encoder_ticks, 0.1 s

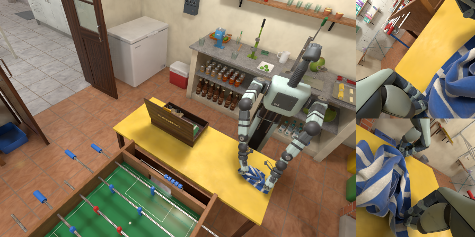R joints 96 10 25 74 -1 4 -49, 596 -88 35, 1 -1 -100, 82 58 0, 0, tips 12 31 105, 20 38 104, 4 41 106, -11 38 102. L joints 95 -7 14 64 10 7 -9, 633 79 32, 1 1 -100, -99 17 -1, 0, tips 11 -28 105, 15 -39 104, 2 -38 105, -10 -38 102. Torso joints 810. Base. Camera 1493 -278 1281, -65 -26 -71, -44 89 8
3140,2156,2334,2885,2042,2096,1496,0,12,31,105,20,38,104,4,41,106,-11,38,102,3134,1973,2210,2780,2165,2128,1948,0,11,-28,105,15,-39,104,2,-38,105,-10,-38,102,810,0,0,2048

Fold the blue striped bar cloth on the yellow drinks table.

3243,2177,2327,2986,2045,2098,1487,0,14,51,98,17,31,100,4,36,103,-11,38,102,3237,1981,2224,2900,2168,2158,1957,0,14,-45,99,16,-30,100,4,-33,102,-10,-39,102,810,0,0,2048
